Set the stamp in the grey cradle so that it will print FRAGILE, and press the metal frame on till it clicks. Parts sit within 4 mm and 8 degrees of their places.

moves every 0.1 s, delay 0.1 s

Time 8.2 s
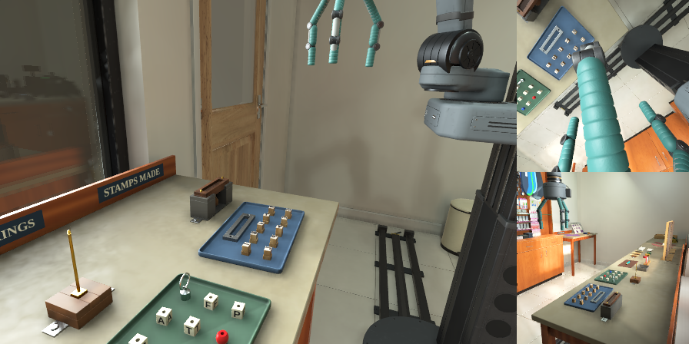C517 R542494418499600500535500594128e598415436

hold
B500503499
B500512496
B500523491
B500535487
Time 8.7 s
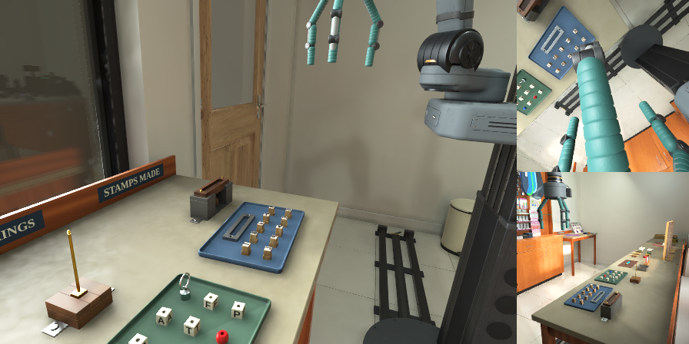C517 R541494417499600499536501593128e597415434

B500545484
B499554481
B498560478
B497564476
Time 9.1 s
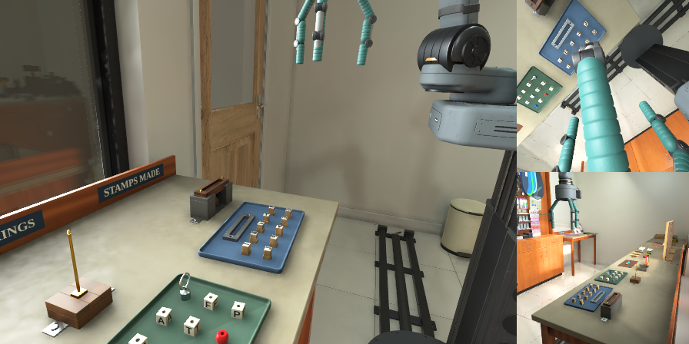C517 R532494404499600500541501591128e590415420

B495565475
B494565476
B494562477
B493558479
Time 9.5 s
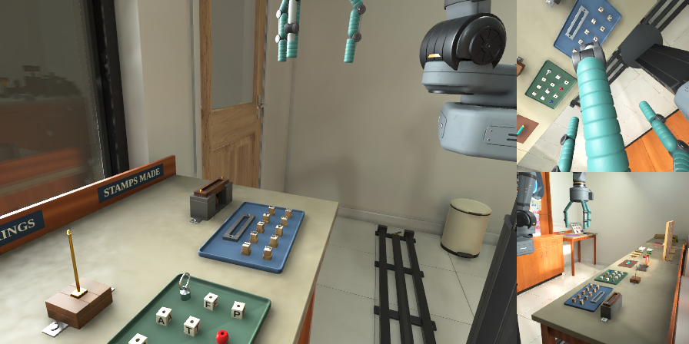C517 R520494386499600500547500588128e579415399

B493551481
B494542484
B495532488
B496521492
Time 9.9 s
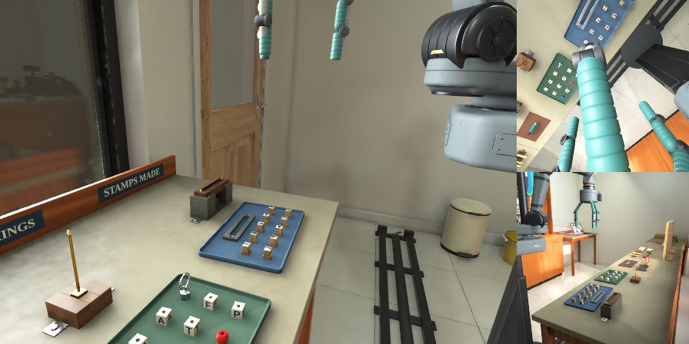C517 R511494372500600500552500585128e570415381

B498509496
hold
hold
hold
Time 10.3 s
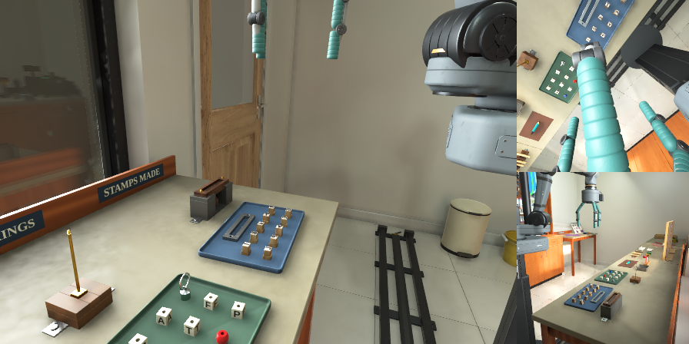C517 R510494371499600500553500585128e568415377

hold
hold
hold
hold
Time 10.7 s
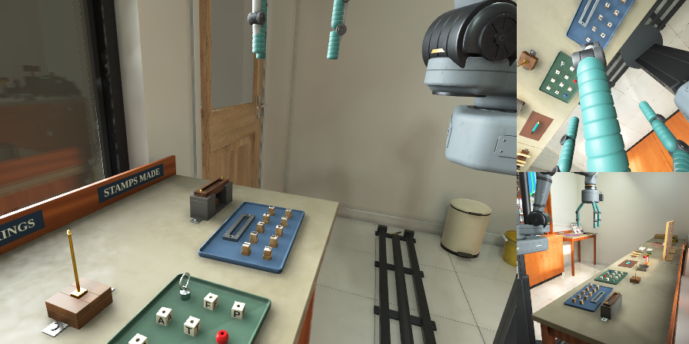C517 R510494370499600500553500585128e568415377

R499501503500497500460
R497503505500494500460
R495511509500490500460
R494522513500486500460
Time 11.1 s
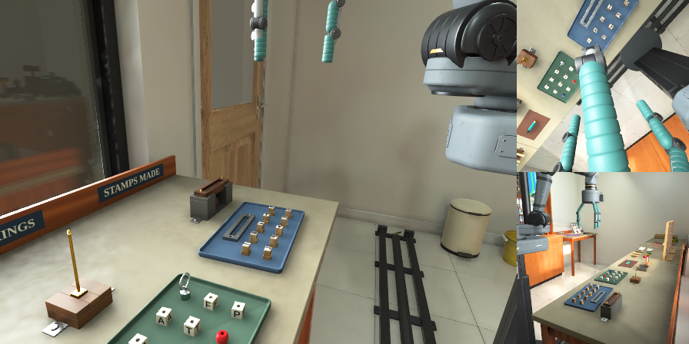C517 R509495372499600500548500588117e568415378

R492534516500482500460
R490543517500480500460
R490549518500478500460
R490553519500478500460
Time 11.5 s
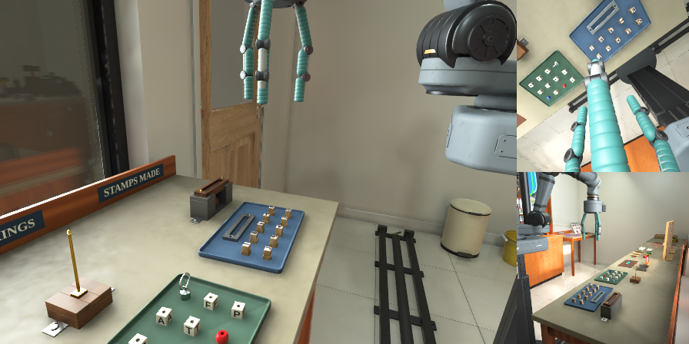C517 R505511379500600500522500598082e561416381

R490555519499478501460
R490555518499478501460
R490554519500478501467
R490553518500479501500
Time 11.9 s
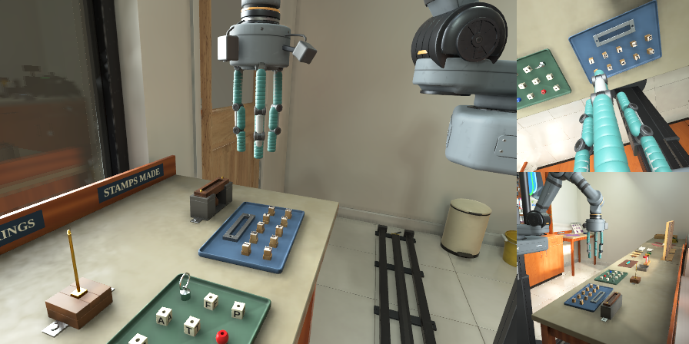C517 R500534387501600500489500599046e547422386

R491549516500481501500
R492542514500483501500
R494530511500487501500
R497519507500492501500
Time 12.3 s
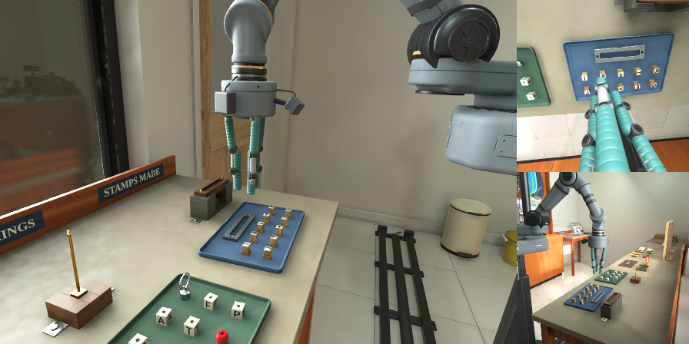C517 R496554393501600500463500593026e532432391

R499508503
R500502500
R500500500
R500500500500500500500
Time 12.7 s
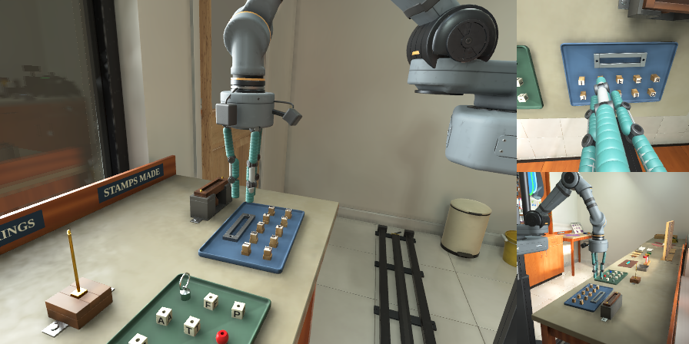C517 R496558394500600500458500591026e529435393

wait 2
R502500502500505500500
R505501505500512500500
R511503508500522500500
R515506511500530500500
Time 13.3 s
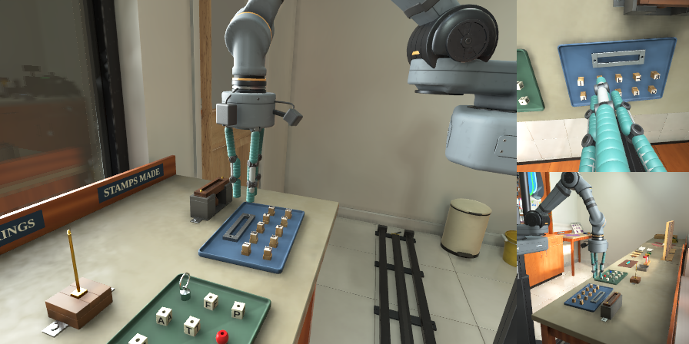C517 R497558395500600500466500594026e529435393

R519511515500538500500
R521514517500542500500
R522516517500545500500
R522516517501545500500
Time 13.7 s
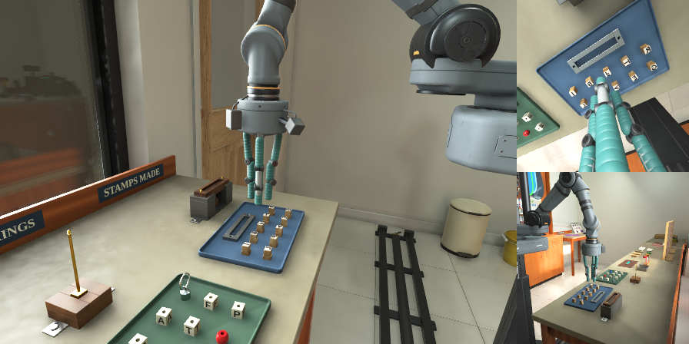C517 R504562402500600499519501598026e530435398

R522517517501545499500
R521516516500544499500
R520515515500540500500e504510514
R517513514501535500500
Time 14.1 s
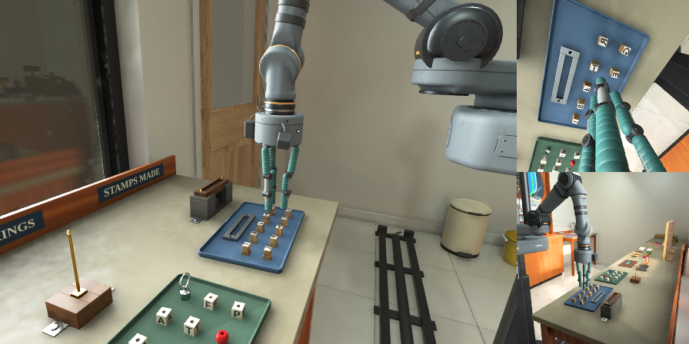C517 R513570409500600499576500565026e529439405

R513509509501525500500
R508506506500516500500
R503503503500508500500
hold
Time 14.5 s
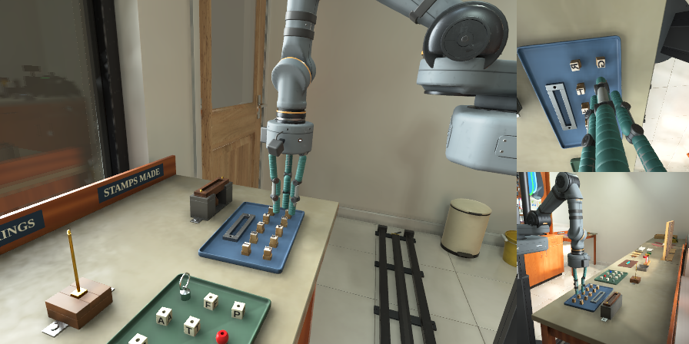C517 R519574414500600500595500530026e530442409

hold
R501500500
R501501501
R500506501
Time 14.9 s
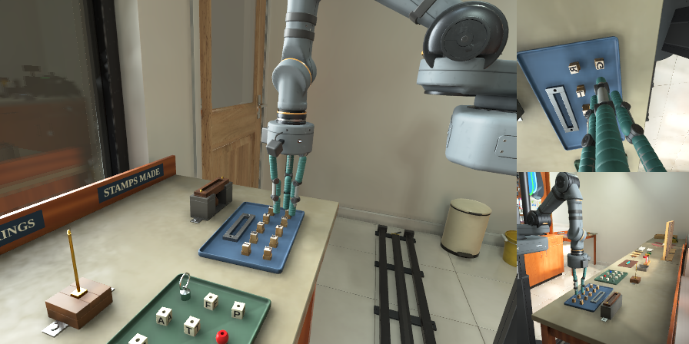C517 R519574414500600500596500529026e530442409

R500510500500499499500
R500512500
R500510501500499500484
R500506500
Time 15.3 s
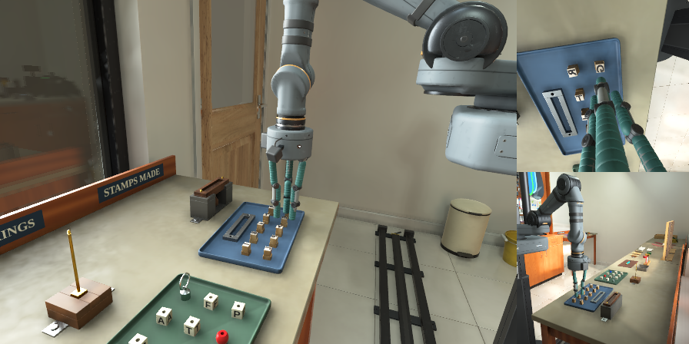C517 R519578415501600500596500530026e528446411

R500502500
Re505501494
Re505501495
hold
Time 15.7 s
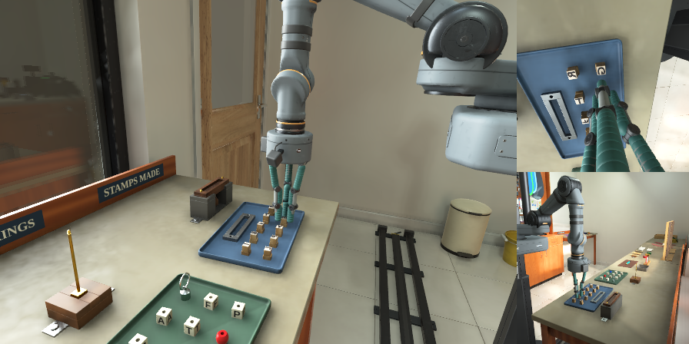C517 R519579415500600500595500530016e527447411

R500500499500500500493
R500500500500500500504
hold
hold
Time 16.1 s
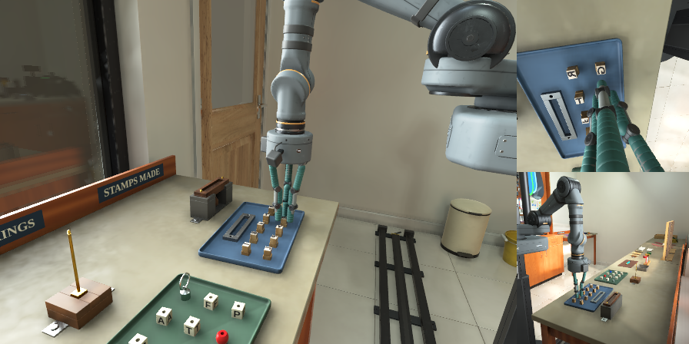C517 R519579415500600500595500530016e529447410

hold
R499488500
R496473502500501500500
R487458505500502501500
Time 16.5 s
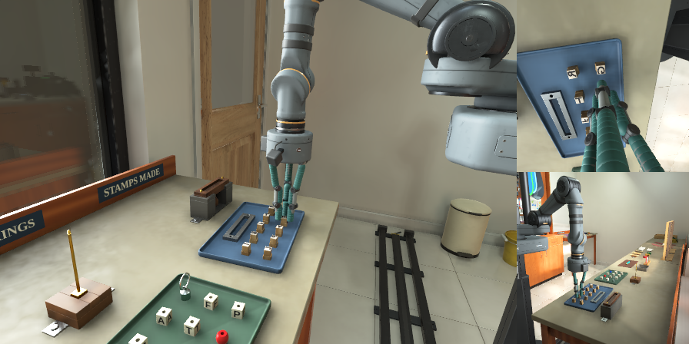C517 R519577415500600500595500530016e529446409

R477451507501502501500
R466460510501503502500
R458476513501504503500
R452490515501504503500
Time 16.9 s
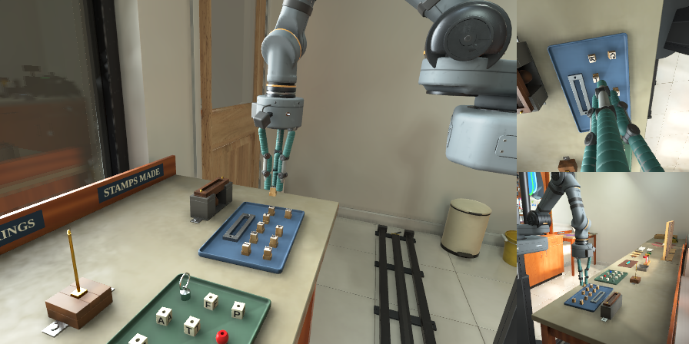C517 R510559417498600501596502527016e537434404

R450497517501504503500
R450500516501504504500
R452500515501504505500
R456500514502504505500
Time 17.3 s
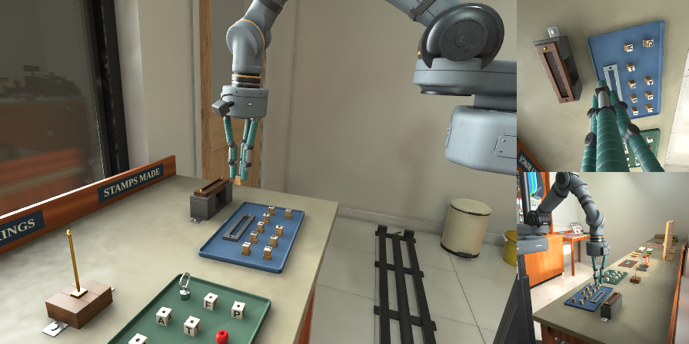C517 R489556423495600502598505521016e530439406

R462501512501503504500
R472504509501502503500
R482508506501501503500
R491513503
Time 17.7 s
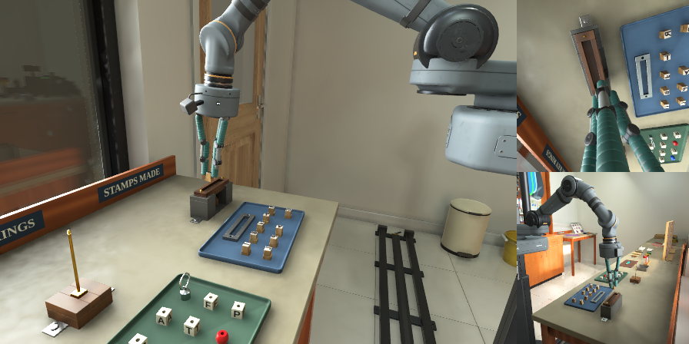C517 R472557427490599504598509516016e523447409

R497515501
R500510500
hold
hold
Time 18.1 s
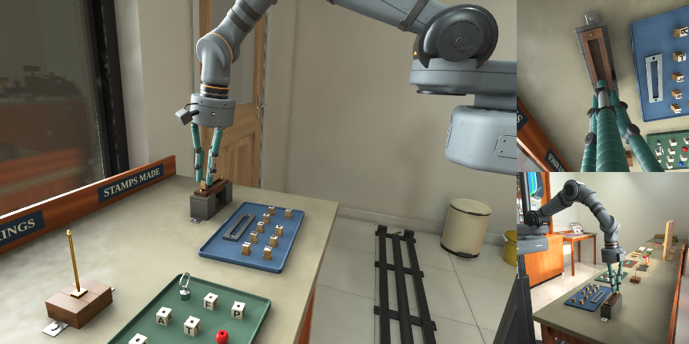C517 R470562428489599505598511516016e521451410

hold
R500501500
R500502500
R500504500500499500500
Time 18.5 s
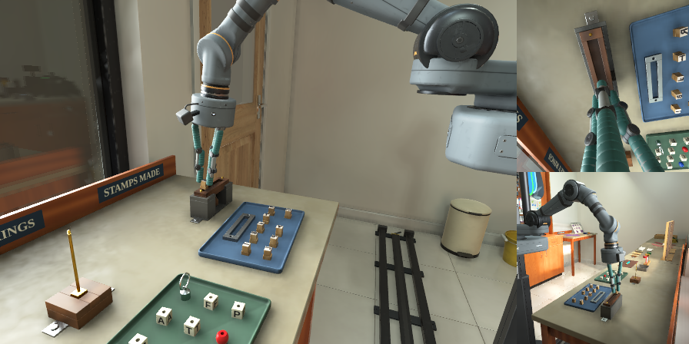C517 R470562428488599505598511516016e521451410

R501504500500498500500
R501503500
R502502499
R503502499
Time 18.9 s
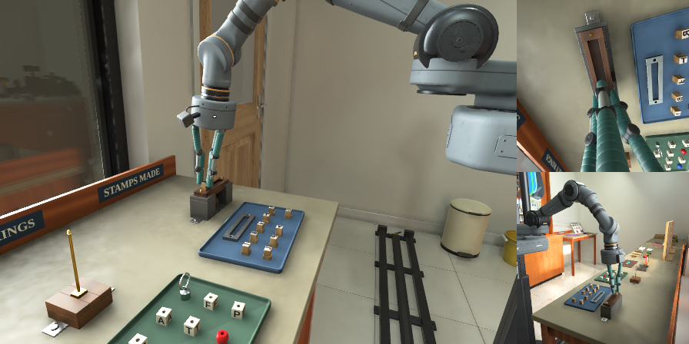C517 R470563428488599504598511518016e521452410

R501502499499500498500
R501501499498500497500
R500502500498500495500
R498503500498500494500
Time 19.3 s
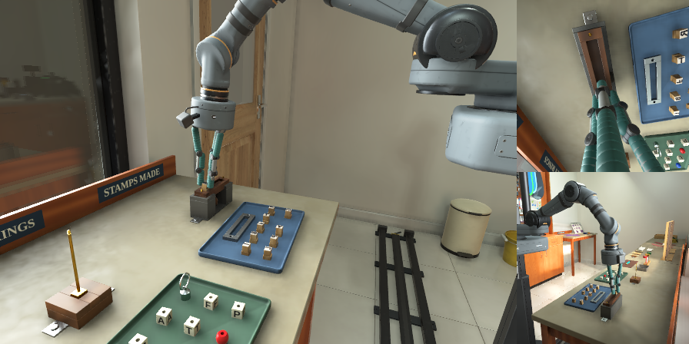C517 R471564428490599503598509517016e520453410

R498504499498500494500
R498504499498500495500
R499502499498500497500
hold
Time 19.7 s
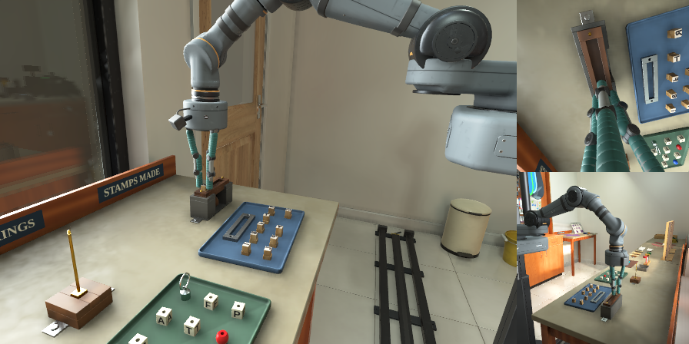C517 R470565428500600501599500517016e517458412

hold
R500500500
hold
hold
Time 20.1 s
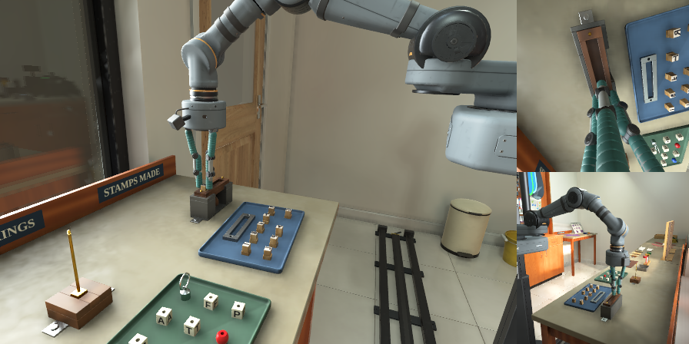C517 R470565428500600500599500517016e517459413

hold
R500500500500500500510
hold
hold
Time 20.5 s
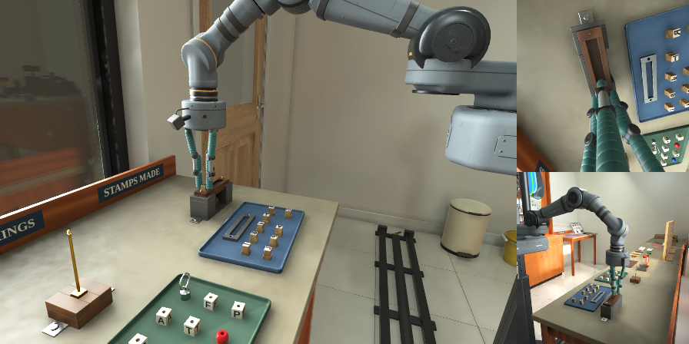C517 R470565427500600500599500517020e517459413

hold
hold
R500493499
R500485498
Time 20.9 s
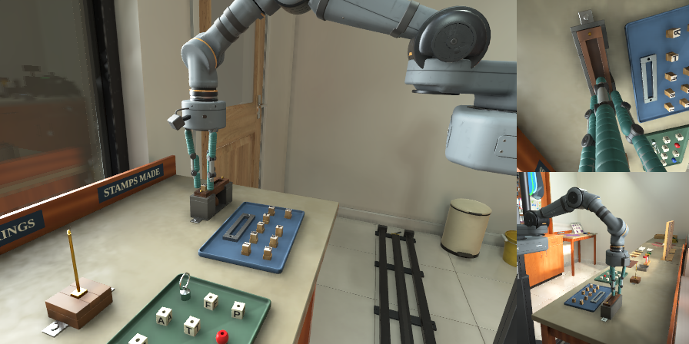C517 R470565427500600500599500517026e517459413

R506485491500499500500
R513491483
R521496471500498500500
R528499461500497500500
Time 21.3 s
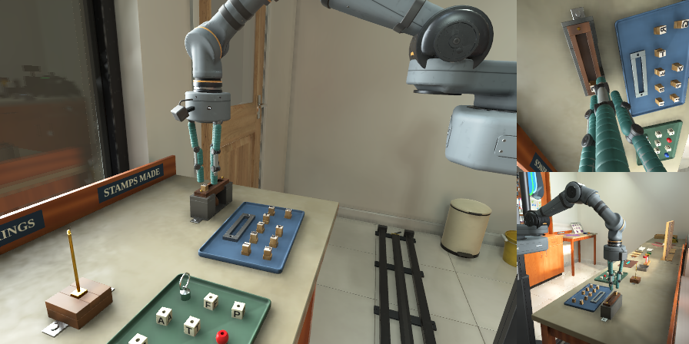C517 R474560423500600500598500518026e519453410

R535502453501497499500
R538506449500497499500
R540513447500497499500
R540520449500497499500
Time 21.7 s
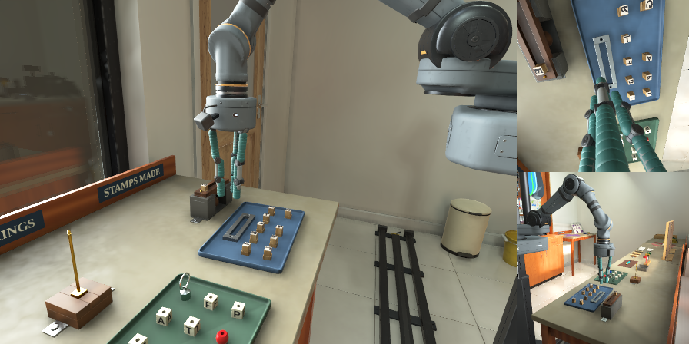C517 R489562403499600500597501523026e525443397

R536524452500497499500
R532524458500497499500
R524519469
R516513480
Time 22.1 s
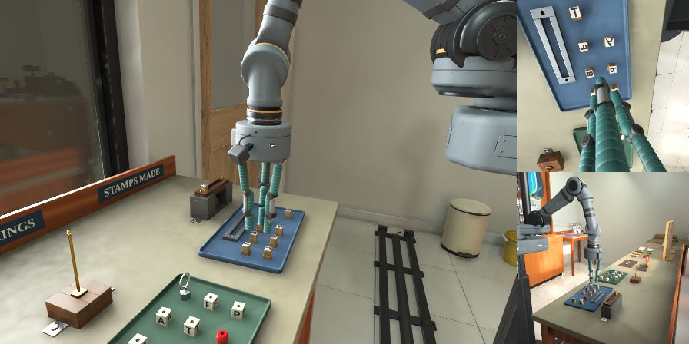C517 R505571384500600500596500527026e526442383

R508507490499499500500
hold
hold
R500500500
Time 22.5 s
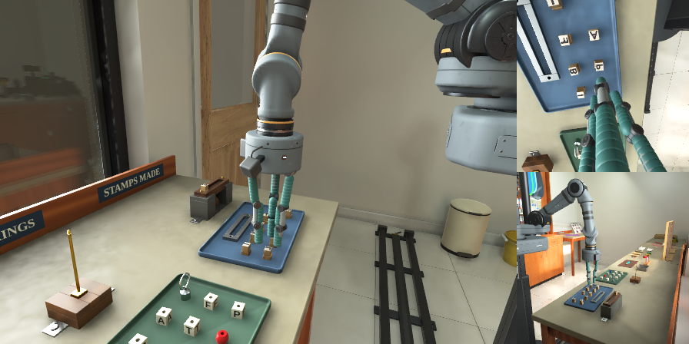C517 R508574380500600500596500528026e526444379

hold
R500505500500501500500
R500510500
R500511500500501500500
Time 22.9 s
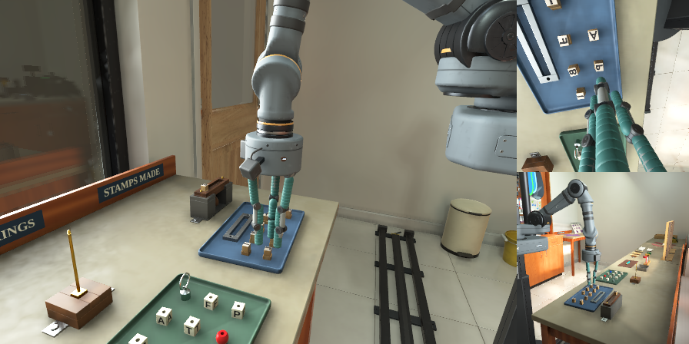C517 R508575380500600500596500527026e525445379

R500510500500501500483
R500507500500500500500
hold
hold
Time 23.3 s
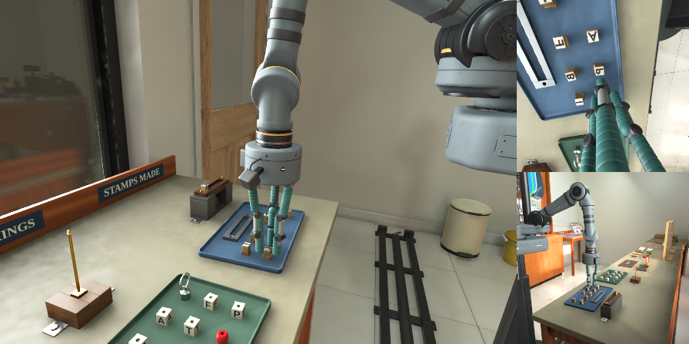C517 R508579380500600500596500527019e523448380

R500500500
hold
hold
R500500500500500500504
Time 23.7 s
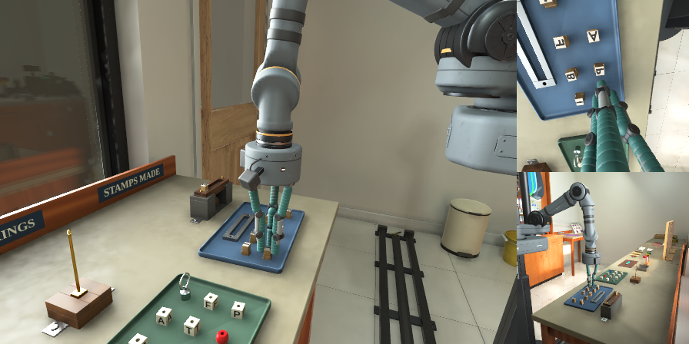C517 R508579380500600500596500527016e523448380

hold
hold
R499487502
R497472505
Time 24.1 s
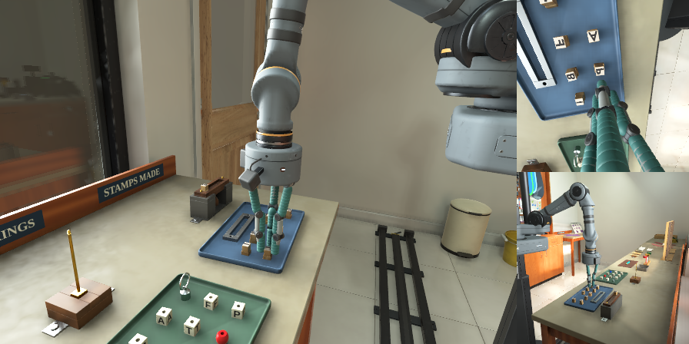C517 R508579380500600500596500527016e523448380

R492458512501501500500
R487452521501501501500
R479460532501502502500
R474475540501502502500
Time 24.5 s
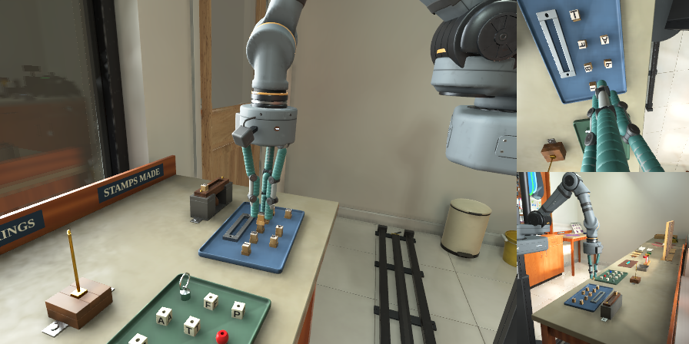C517 R503561386498600501597502525016e531436382

R471489545501503502500
R469497547501503503500
R469501547501502503500
R470501547501502503500
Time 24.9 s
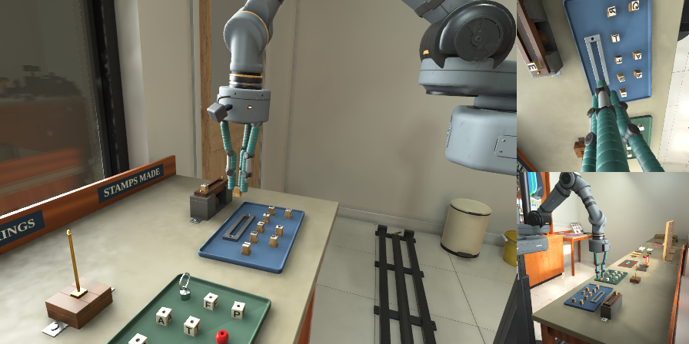C517 R490556405495600502598504522016e531436394

R470500546501503504500
R471500543501503504500
R475500538501502504500
R479500531501501503500
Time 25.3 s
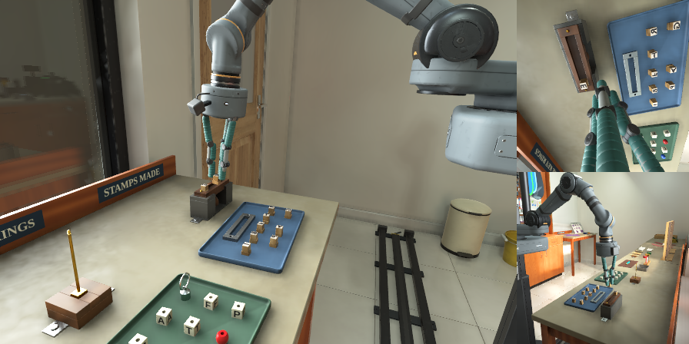C517 R477556424491600503598508518016e526443406

R486503521501501502500
R493508511
R497513504
R499515501
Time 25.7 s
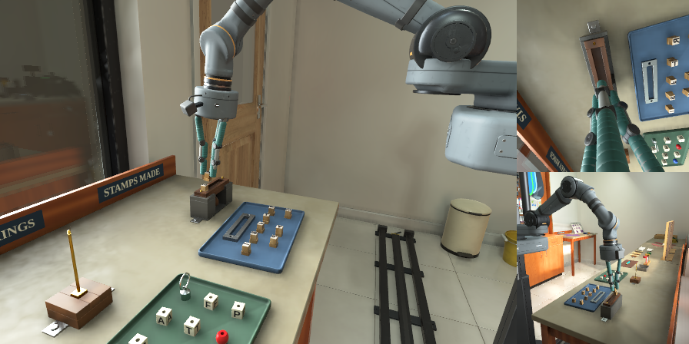C517 R472559431489599504598510517016e523448413

R500510500
hold
hold
R500500499
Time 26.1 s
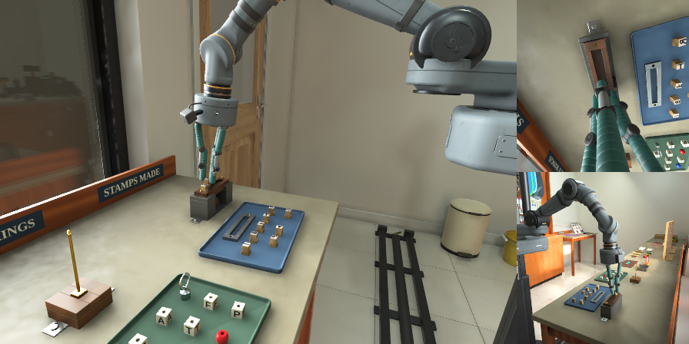C517 R472562432489599504598510517016e522450413

hold
hold
hold
R500501500
hold
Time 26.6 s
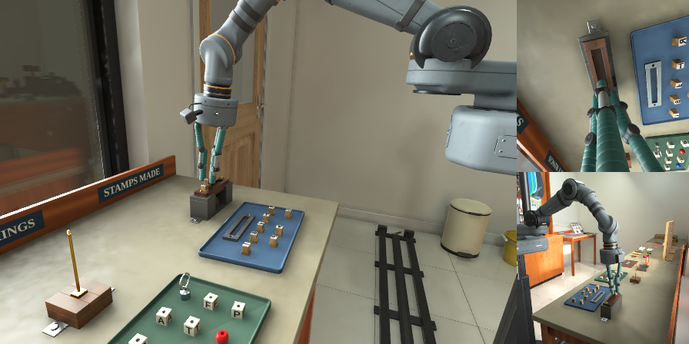C517 R471562431489599504598510517016e522450413

R500500500
hold
R500501499
R499503499500501500500
R499504499
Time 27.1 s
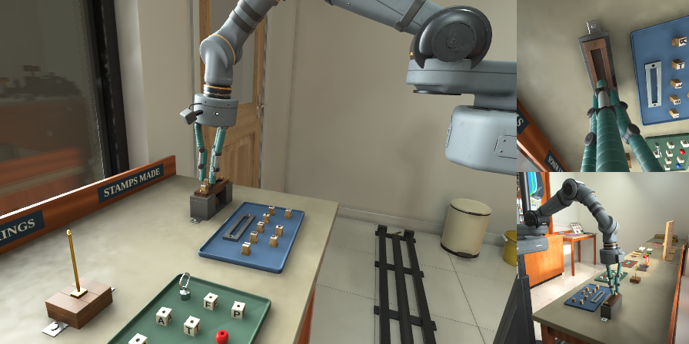C517 R471562431489599504598510517016e521451413

R501503499
R502502498
R503502498
hold
